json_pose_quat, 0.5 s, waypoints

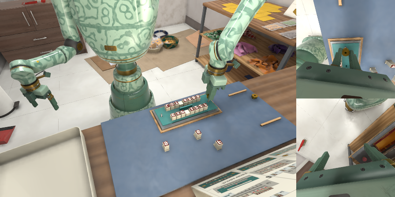R 365 -303 2, 0 0 -100, 0 100 0, 110. L 240 461 74, 0 0 -100, 96 30 0, 22. Base. Camera 829 348 585, -70 -19 -69, -22 97 -5
{"right": {"position": [0.365, -0.303, 0.002], "rotation": [0.000, 0.000, -1.000, 0.000], "gripper": 0.110}, "left": {"position": [0.240, 0.461, 0.074], "rotation": [0.002, 0.594, 0.805, -0.001], "gripper": 0.022}, "base": [0.000, 0.000, 0.000]}

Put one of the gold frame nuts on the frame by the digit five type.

{"left": {"position": [0.239, 0.462, 0.061], "rotation": [0.002, 0.593, 0.805, 0.000], "gripper": 0.016}}
